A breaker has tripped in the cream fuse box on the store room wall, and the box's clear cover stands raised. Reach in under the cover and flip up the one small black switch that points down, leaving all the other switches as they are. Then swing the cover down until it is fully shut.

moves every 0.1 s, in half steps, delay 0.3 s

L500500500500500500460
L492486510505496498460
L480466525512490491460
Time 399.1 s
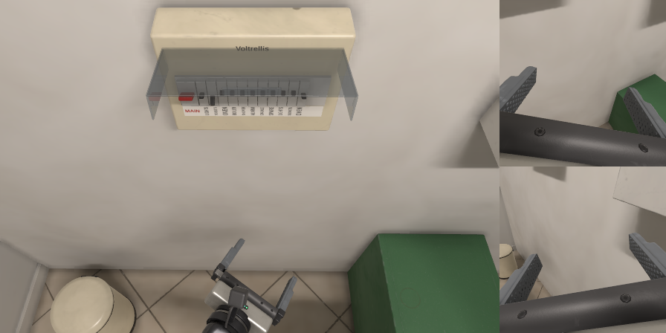C558 R649668306429515569562466571110e702718228 L506670303544534583581523447110e446711241

L471450539517484487460
L467442545521482484460
L465438545521482484469
L463438544521480484500
L462438546523480483500
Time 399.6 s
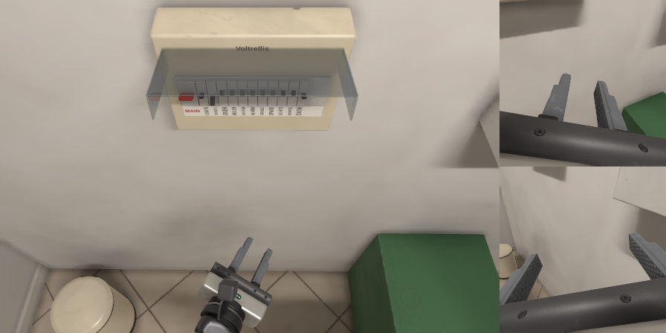C558 R649668306429515569562466571110e702718228 L500660311538520590588521458019e447711245

L462438546523480483500
L463438544522480485500
L464438542522480485500
L462438542521480482500
L462438542523480483500
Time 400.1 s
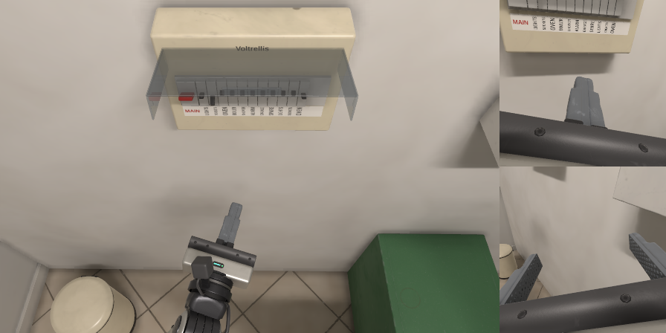C558 R649668306429515569562466571110e702718228 L490643323522496598597514479000e451709254

L465444538520482486500
L471454532517486489500
L483470519512490491500
L491490507
hold
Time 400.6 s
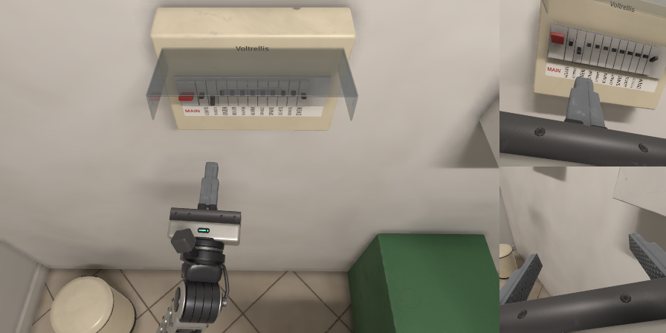C558 R649668306429515569562466571110e702718228 L481627334503476597600502497000e457706263

hold
L501500503
L504502525
L505506546496500501500
L506508566494500500500
